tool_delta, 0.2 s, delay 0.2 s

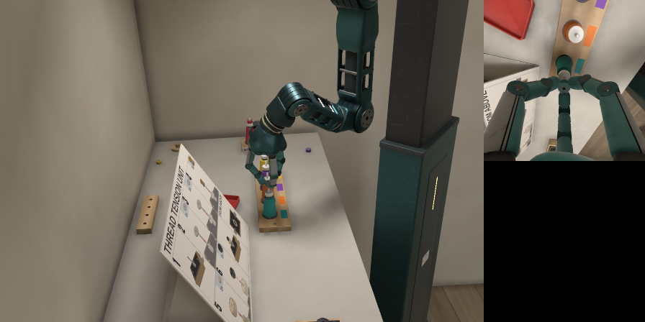R 30 694 1157, 0 100 0, 96 0 -27, 15, tips 0 -16 151, 13 8 151, -14 8 152. Base. Camera 822, -3 48 88, 100 6 0

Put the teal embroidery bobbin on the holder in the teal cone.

R500501511500500500485t500512494i486491492m515489490 B500500500
